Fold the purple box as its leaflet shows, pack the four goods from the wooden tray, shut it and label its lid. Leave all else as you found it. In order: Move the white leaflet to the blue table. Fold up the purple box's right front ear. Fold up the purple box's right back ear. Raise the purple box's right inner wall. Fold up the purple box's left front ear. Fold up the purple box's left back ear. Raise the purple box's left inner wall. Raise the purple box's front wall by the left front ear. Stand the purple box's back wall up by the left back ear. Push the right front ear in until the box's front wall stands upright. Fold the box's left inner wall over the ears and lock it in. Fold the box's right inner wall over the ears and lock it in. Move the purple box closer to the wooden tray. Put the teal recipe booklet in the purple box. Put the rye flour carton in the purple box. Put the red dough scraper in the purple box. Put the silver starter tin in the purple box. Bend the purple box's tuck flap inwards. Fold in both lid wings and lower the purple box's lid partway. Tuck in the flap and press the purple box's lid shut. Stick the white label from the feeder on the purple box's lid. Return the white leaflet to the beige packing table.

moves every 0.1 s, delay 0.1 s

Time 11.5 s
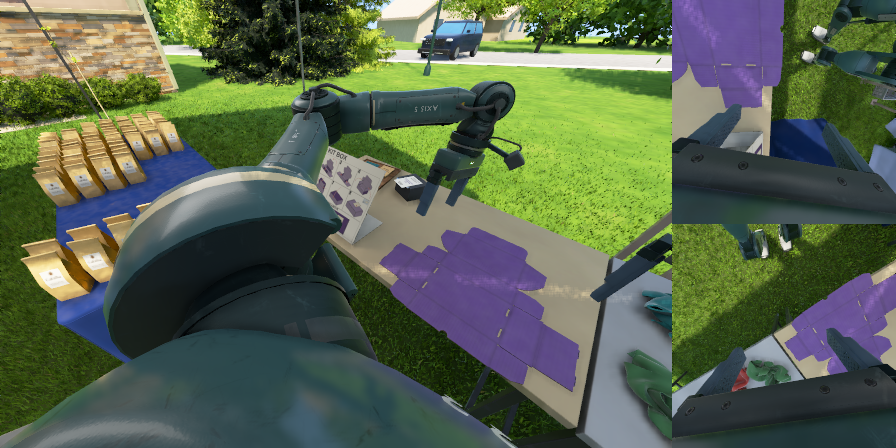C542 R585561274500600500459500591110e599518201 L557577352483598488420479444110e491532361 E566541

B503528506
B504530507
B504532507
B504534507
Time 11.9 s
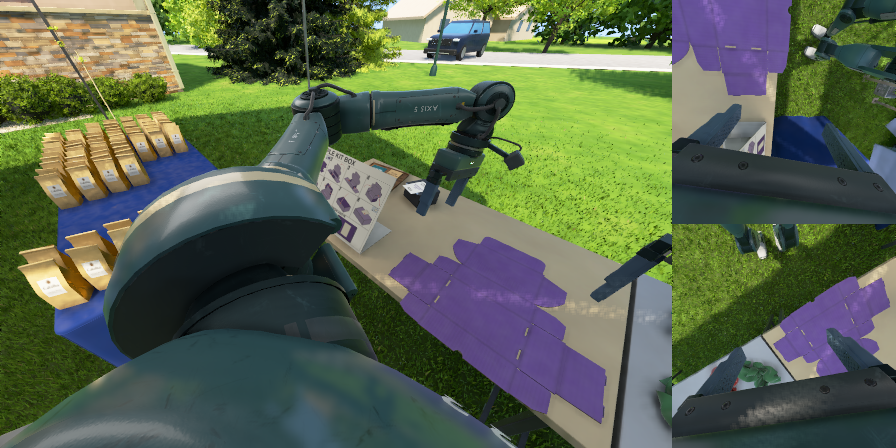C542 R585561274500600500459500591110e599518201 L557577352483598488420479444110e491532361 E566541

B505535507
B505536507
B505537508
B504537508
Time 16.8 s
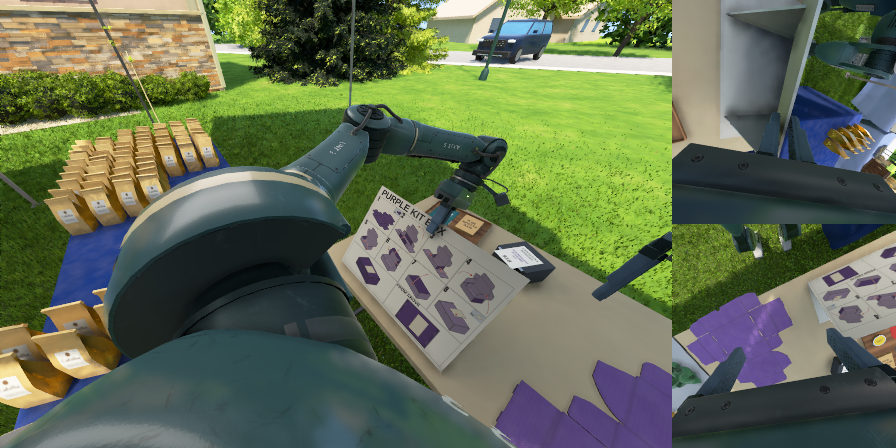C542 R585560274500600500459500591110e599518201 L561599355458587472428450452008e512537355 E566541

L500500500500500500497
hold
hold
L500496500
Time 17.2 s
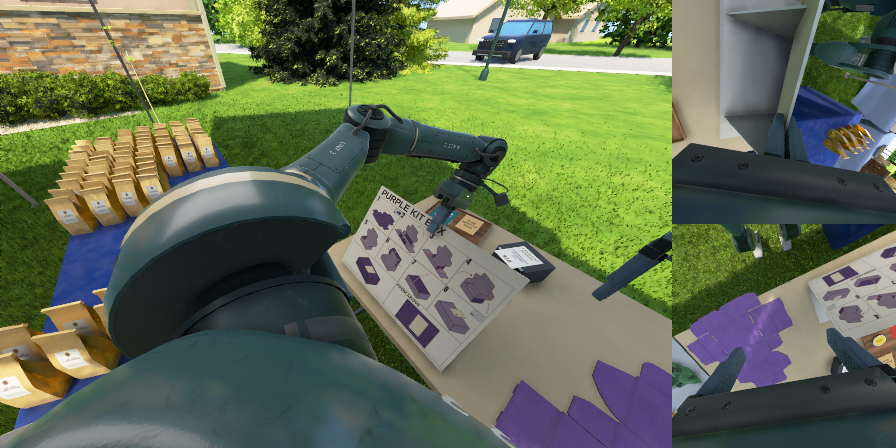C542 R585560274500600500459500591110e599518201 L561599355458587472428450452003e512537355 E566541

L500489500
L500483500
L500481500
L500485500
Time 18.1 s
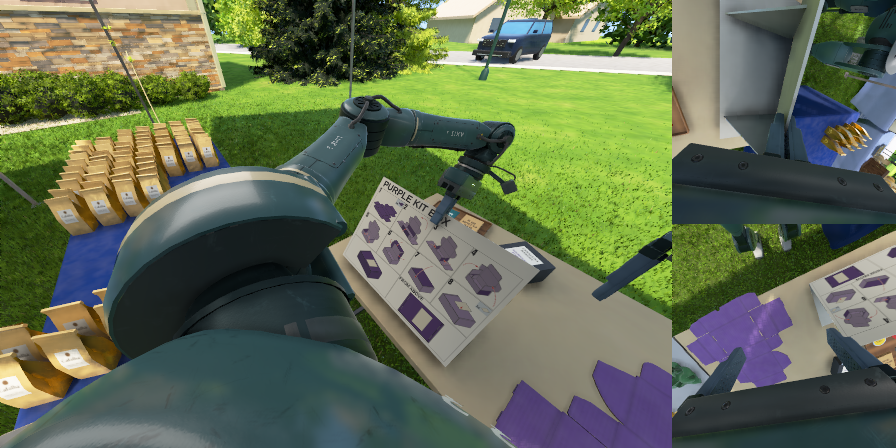C542 R585560274500600500459500591110e599518201 L562591356459587473428451452003e511534356 E566541

L475472493508499489500
L455475496507498488500
L441487502504498493500
L445497508
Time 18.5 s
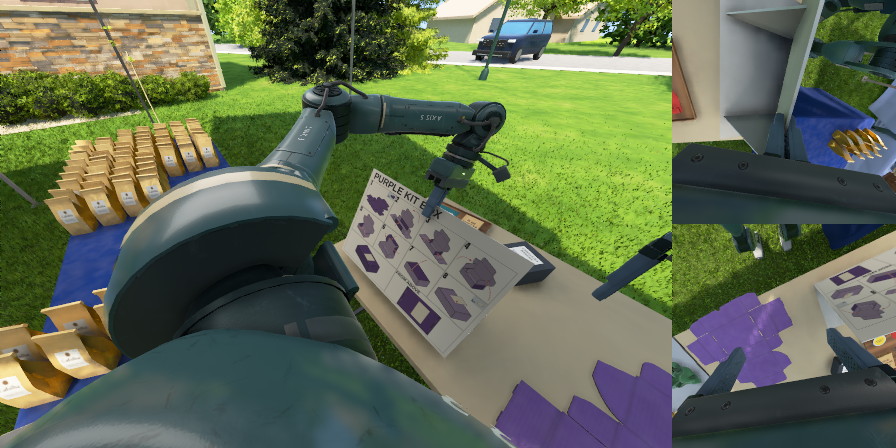C542 R585560274500600500459500591110e599518201 L551583354472594481423466447003e491530361 E566541

L455502511
L456504513498500501500
L451504516
L448505518499499501500
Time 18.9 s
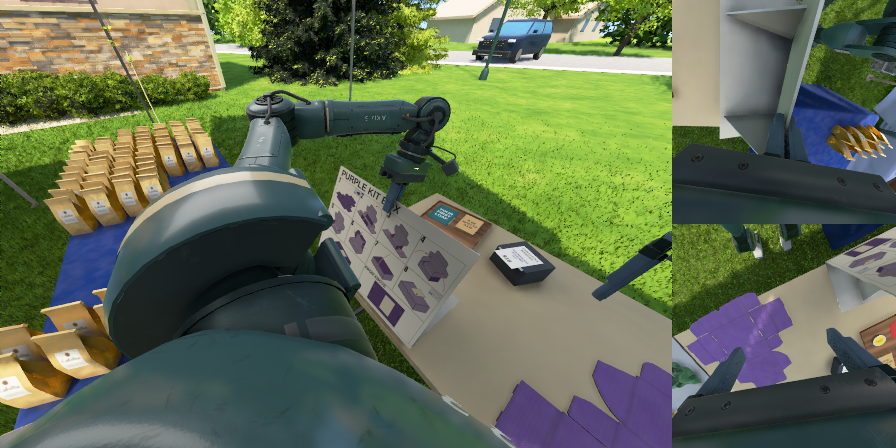C542 R585560274500600500459500591110e599518201 L528584359473595482422468446003e468535361 E566541

L447506519499499502500
L447506519
L447505518499500502500
L446505518
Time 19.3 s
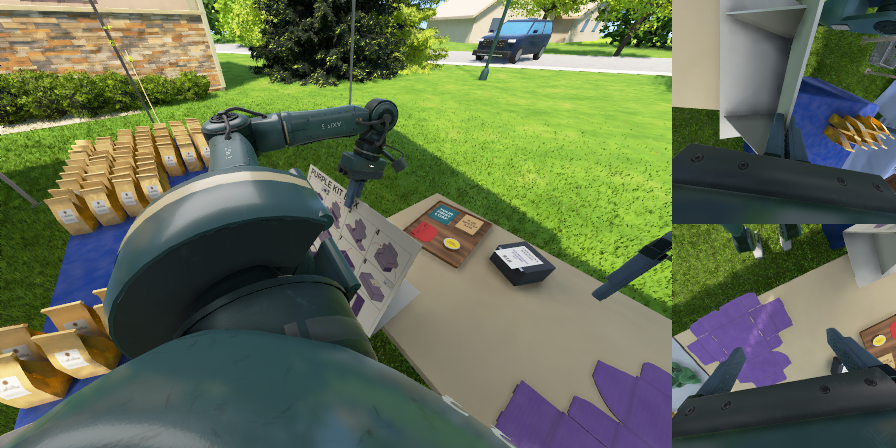C542 R585560274500600500459500591110e599518200 L505586367473594481423466446003e449541355 E566541

L446505518499499502500
L447506518e470497480
L448506518499499502500e475489482
L450505518e479485484
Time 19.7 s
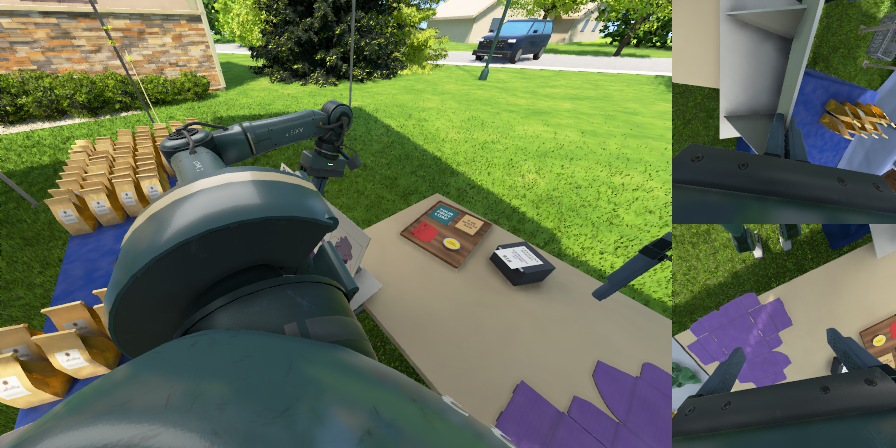C542 R585560274500600500459500591110e599518200 L482590375471593479424464446003e434543346 E566541

Re500500500 L452506518499500502500e483481485
L452507517499500502500e488478488
L452507516498500503500e494475492
L454507516498499504500e498479495
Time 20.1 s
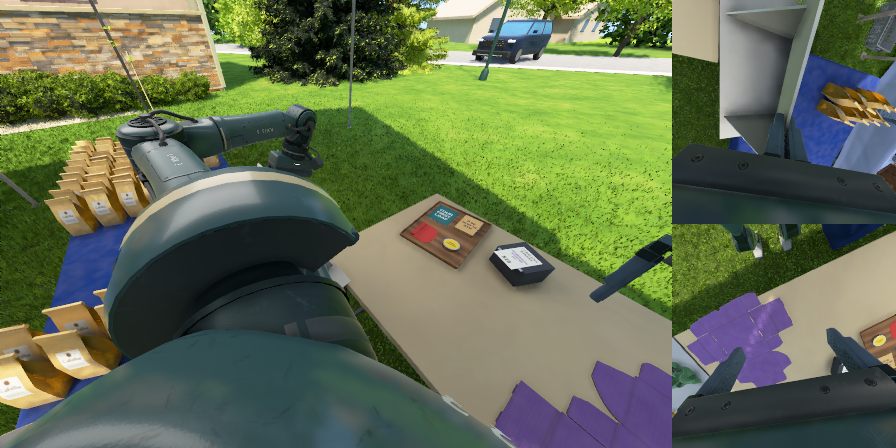C542 R585561274500600500459500591110e599518200 L460594383469592477425462446003e426536340 E566541

L455509515498499505500
L457511514497500505500
L459511514497500505500
L460511513497500505500
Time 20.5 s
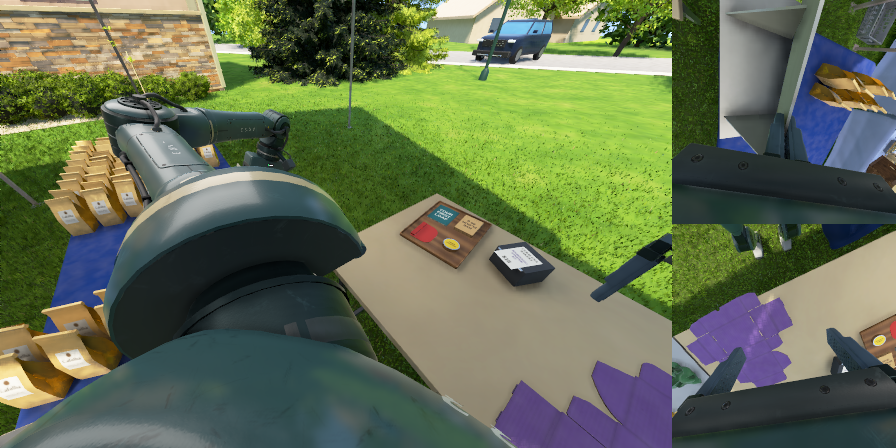C542 R585561274500600500459500591110e599518200 L440598390465590473427456447003e427530339 E566541

L463510512497500505500
L478506507
L493502502
L500499499
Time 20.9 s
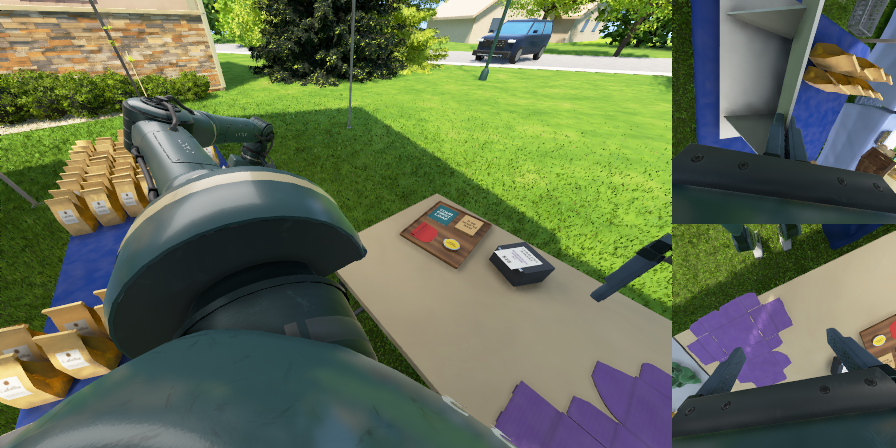C542 R585561274500600500459500591110e599518200 L425602395460587470430450449003e430531342 E566541

hold
hold
hold
L501503500
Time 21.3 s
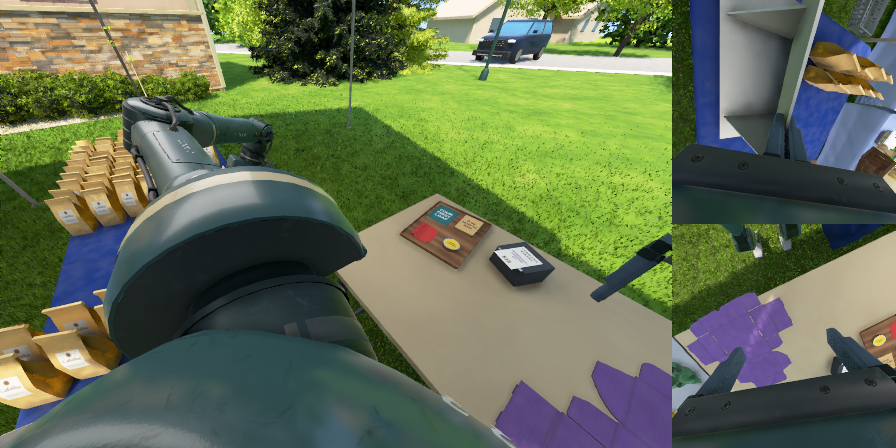C542 R585561274500600500459500591110e599518200 L425602395460587470430450449003e430531342 E566541

L501506500
L500504500
L500501500
hold
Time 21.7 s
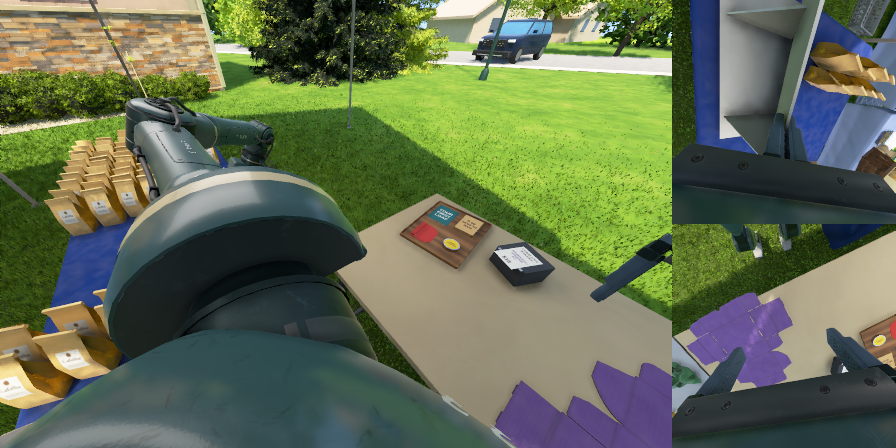C542 R585561274500600500459500591110e599518200 L425605395460587470430450449003e430531342 E566541

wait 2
L500501500
L500504500
L500505499
L500504500
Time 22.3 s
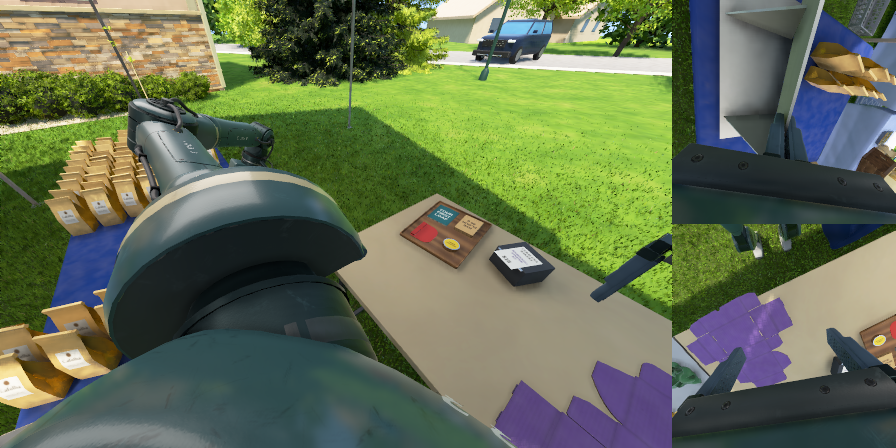C542 R585561274500600500459500591110e599518200 L425606395460587470430450449003e430532343 E566541

L500504500
L500505500
L500505499
L501504500
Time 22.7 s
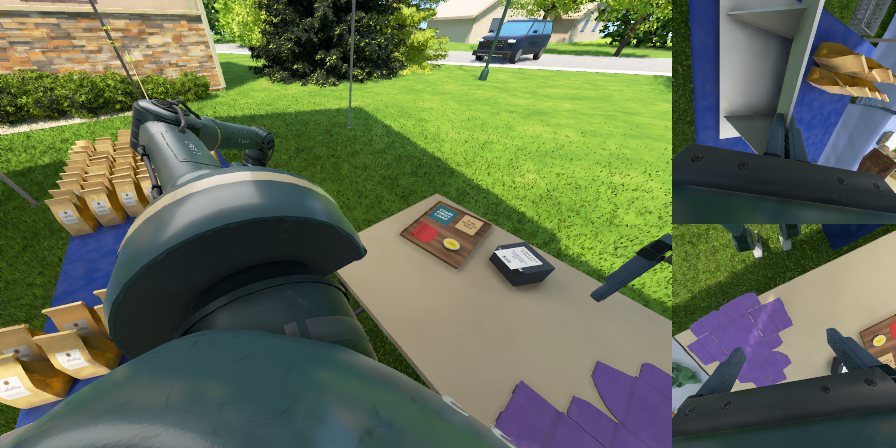C542 R585561274500600500459500591110e599518200 L425608395460587470430450449003e431532343 E566541

L501504500
L500505500
L500499500
hold
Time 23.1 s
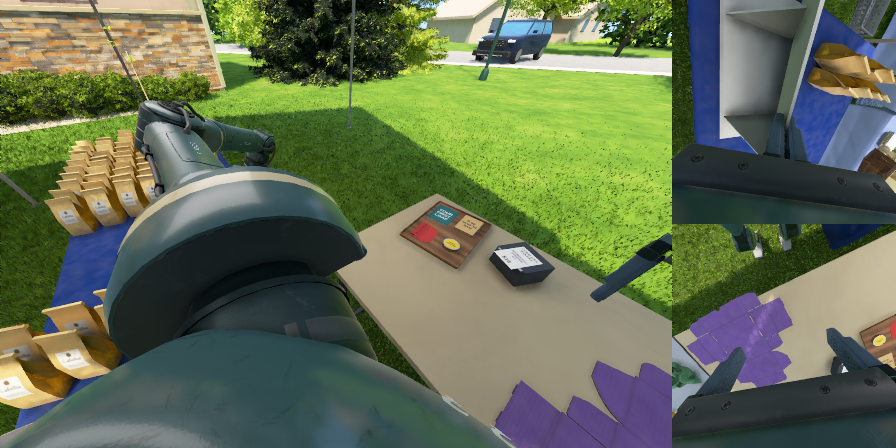C542 R585561274500600500459500591110e599518201 L425610395460586469430450449003e432533344 E566541

hold
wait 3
L500500500
L500502500500500500523
L500502500
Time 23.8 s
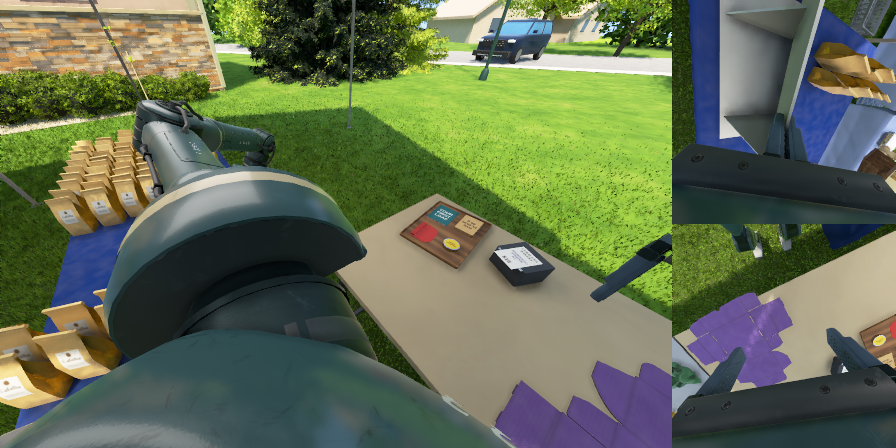C542 R585561274500600500459500591110e599518201 L425610395460587470430450449003e432532344 E566541

hold
hold
hold
hold
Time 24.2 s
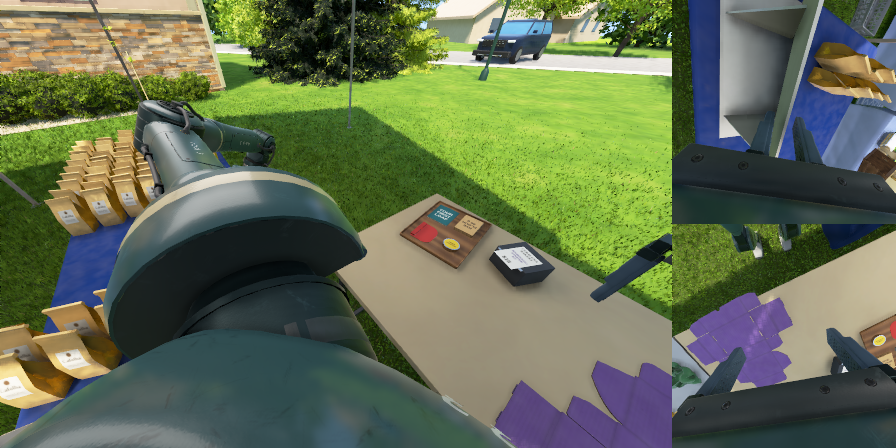C542 R585561274500600500459500591110e599518201 L425610395460587470430450449026e432533344 E566541

L501498501
L506486504
L512473508500501500540
L518468507500502500540
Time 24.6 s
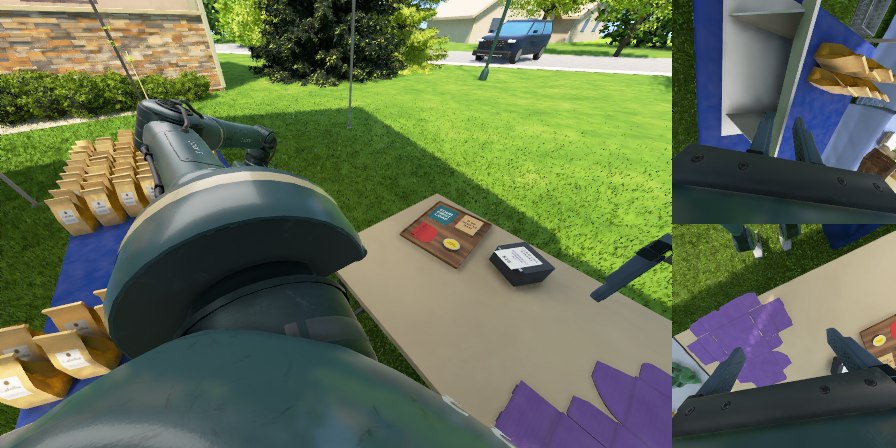C542 R585561274500600500459500591110e599518201 L427606397460587470430450449026e432532344 E566541

L524469503501505499540
L534473494501512497540e490495490
L543477484502518496540
L548479480502520495500e489488487
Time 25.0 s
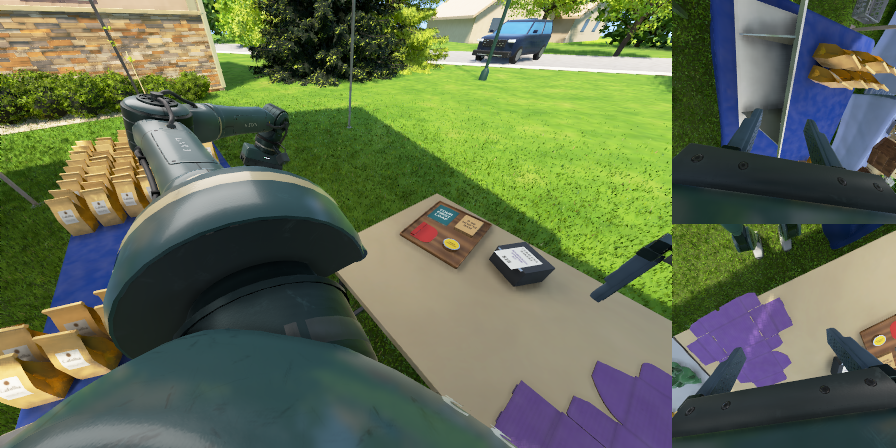C542 R585561274500600500459500591110e599518200 L440593396459588478422453458061e430530342 E566541

R500501499500500500460 L548481478502520494500e494486491
R501503496500500500460 L548485475501519494500e497484493
R501506491500500500460 L548490472500519495500
R501510484500500500460 L547496468498517495500
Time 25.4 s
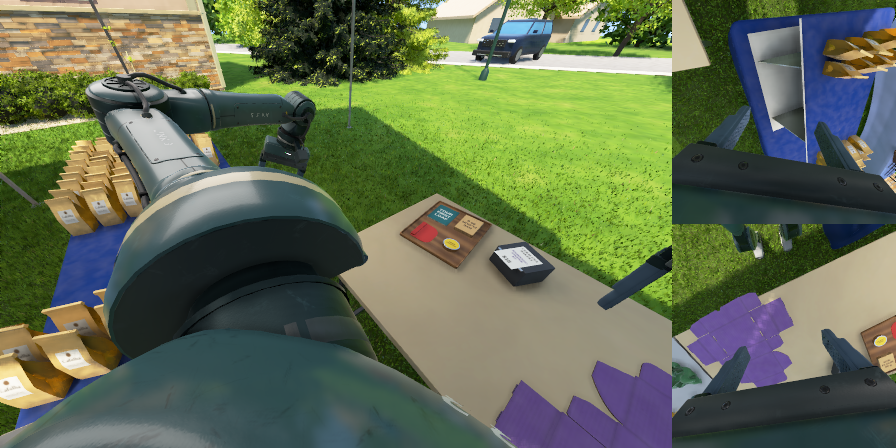C542 R585562272500600500459500591089e600519199 L463585384462592494409462486088e427523338 E566541

R502514479500500500460 L547501465497515495500
R502516478500500500460 L546505463497515495500
R502516477500500500460 L545506462497515495500
R502515477500500500460 L546507461497515495500e516513516
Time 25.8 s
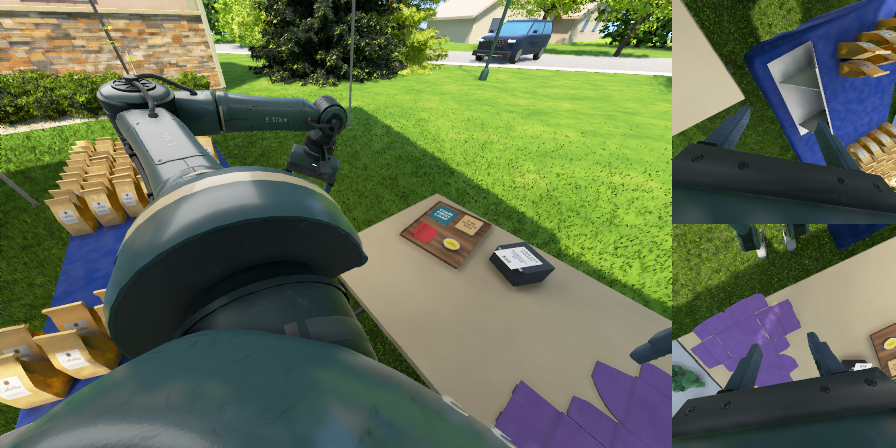C542 R586568264500600500459500591057e602522192 L480586370467594499406467507088e429524340 E566541

R502515478500500501460 L545507461497515496500e519516519
R502515478500500501460 L545507462497515496500e524516521
R502515477500500500465 L545506462497514495500e531517522
R502515477 L545506461496514496500
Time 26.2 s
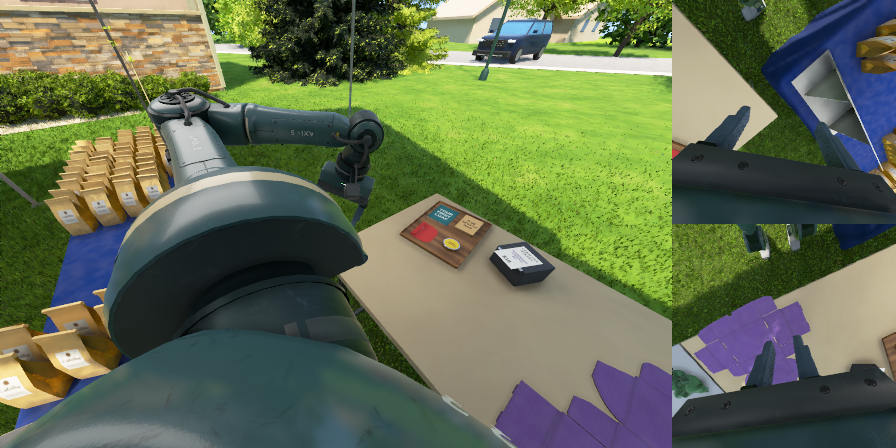C542 R587575252500600501459499591017e604527178 L503588351474597503409475532088e441532351 E566541

R503515478 L545506461497515496500
R503516478 L545507462497515495500
R502516477 L544507462497515495500e552522516
R502515477 L544506461497515496500e556521512
